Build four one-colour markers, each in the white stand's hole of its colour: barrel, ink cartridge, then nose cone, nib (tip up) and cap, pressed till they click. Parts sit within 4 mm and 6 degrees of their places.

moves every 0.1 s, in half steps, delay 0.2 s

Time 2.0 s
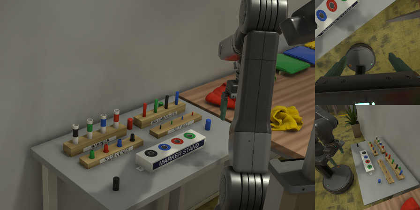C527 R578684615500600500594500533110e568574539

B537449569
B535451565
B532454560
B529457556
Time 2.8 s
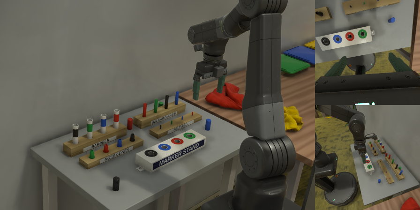C527 R555684651500600500576500565110e574574576

B513480526
B509485519
B506491511
B502497504
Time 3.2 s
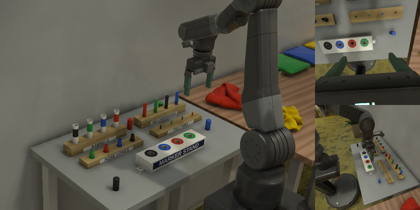C527 R548684657500600500570500571110e573574583

hold
hold
hold
hold
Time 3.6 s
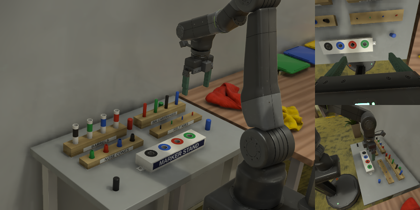C527 R547684658500600500569500572110e573574585

R485502494500500500460
R467506488500500500460
R442512480500500500460
R420518476
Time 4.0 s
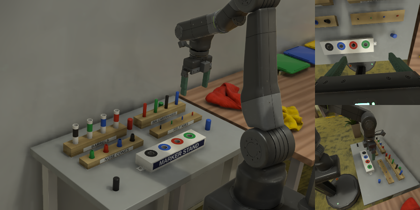C527 R544685657500600500569500572110e572575585

R407520472500500500460
R401520469500500500460
R401522469500500502464
R401522469
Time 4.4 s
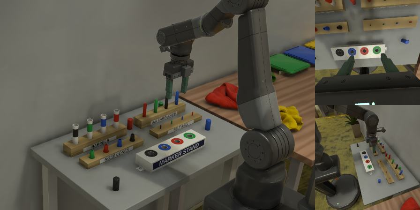C527 R527689652501600500569500572066e565576586

R401522469
R401522469
R403522469
R403520469
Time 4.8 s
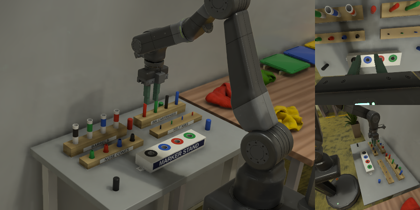C527 R504694645501600500569500572034e553581587

R403520471
R403522471
R401522469
R401522469
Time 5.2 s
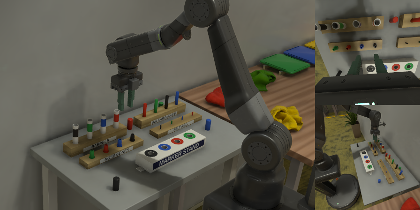C527 R479700638500600500569500572034e536589587

R403522471
R405520471
R413518473
R422516476
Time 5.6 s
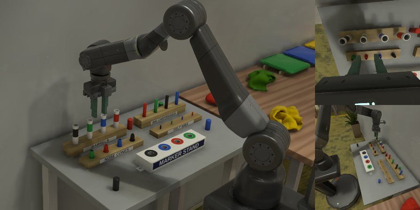C527 R460704632500600500569500572034e526597586

R444512483
R465508489
R484502496
hold
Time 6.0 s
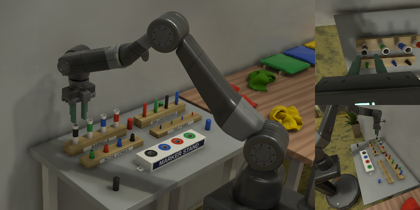C527 R443708627500600500569500572034e514607584

hold
hold
R502498500500498500500
R502506500
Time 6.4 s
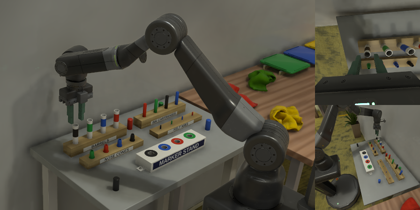C527 R443708627500600500569500572034e513608584

R502520500
R502534500
R502542500
R502538500
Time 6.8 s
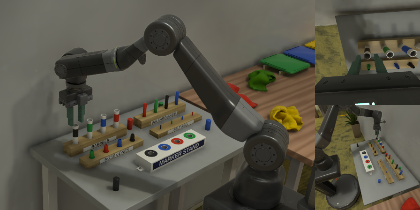C527 R442711627500600500569500573034e513609584

R502526500
R504516501
hold
hold
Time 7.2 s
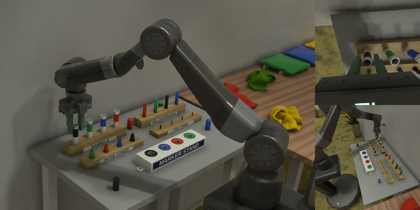C527 R442719628500600500569500573034e510612585

R502496498502500500483
R502498498
hold
hold
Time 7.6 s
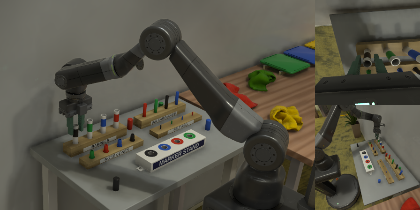C527 R442719627500600501569499573034e510613585

hold
hold
R502498500500500500496
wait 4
R504496501
hold
hold
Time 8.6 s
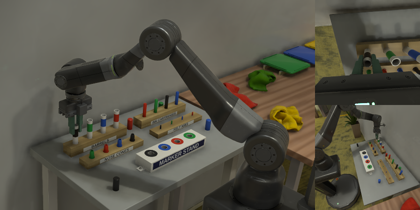C527 R442719627500600501569499573020e510613585

R504498501
hold
hold
R504484501
R504466499
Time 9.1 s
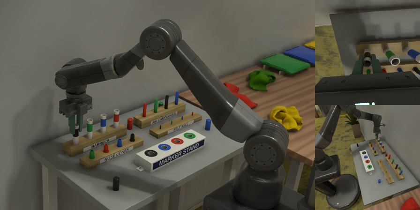C527 R443719627500600500569500573020e510612585

R510442499
R521428497
R553442493
R584468487
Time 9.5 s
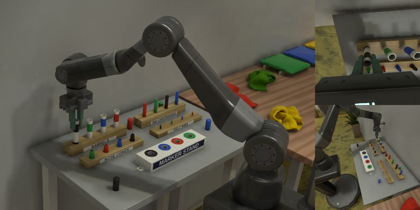C527 R444710627500600501569499573020e515606584

R599486485
R601496485
R601502485
R601502485
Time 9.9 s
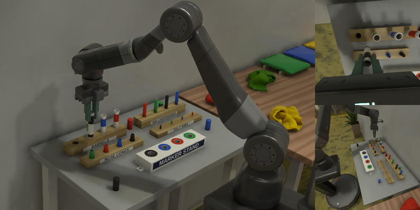C527 R462704624500600501569500573020e528593581

R601502483
R603502483
R603502485
R599504485
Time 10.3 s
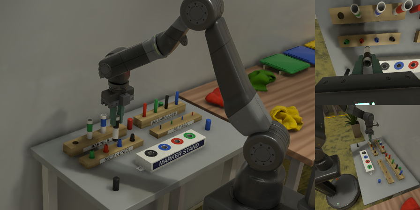C527 R484705621500600501569500573020e541584578

R589506485
R578508488
R556510491
R533512494
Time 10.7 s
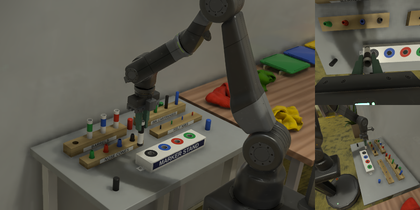C527 R505706618500600500569500573020e551578576

R515508496
hold
hold
R500498500
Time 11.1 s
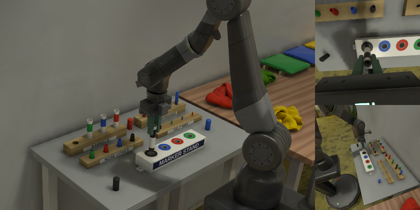C527 R511708617500600500569499573020e553578576

hold
hold
hold
R500500500
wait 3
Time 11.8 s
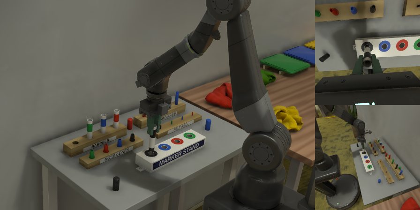C527 R511708617500600500569499573020e552578576

R503508496
R503516496
R502516498
R502514500
R502518500
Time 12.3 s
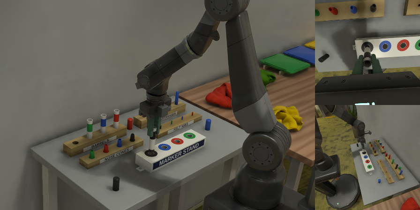C527 R511710617500600500569499573020e551579576

R500524500
R500528500
R500528500
R502522500
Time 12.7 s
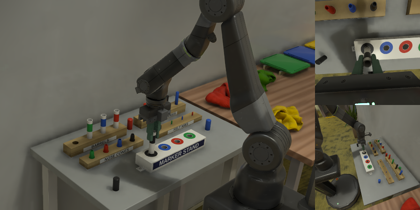C527 R511716617500600500569499573020e546581579

R502512500500500502514
R502504498
hold
hold
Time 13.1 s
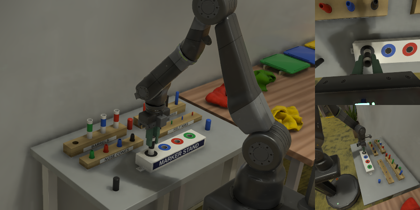C527 R511720617500600500569500573020e544583580

hold
R502500500
hold
hold
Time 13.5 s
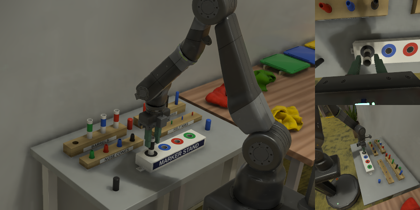C527 R511720617500600500569500573034e544583580

hold
R502484498
R500468500
R496446503
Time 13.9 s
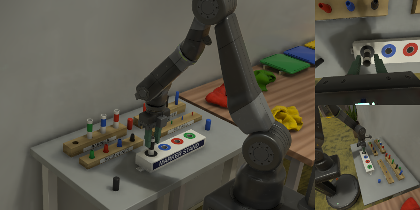C527 R511720617500600500569500573034e544583581

R485434510
R460446529
R435470548
R422488556
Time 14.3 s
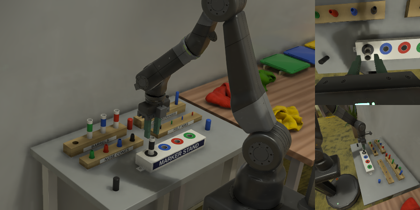C527 R509709618499600500569500573034e551579577

R422496558
R424498557
R422500556
R422500556
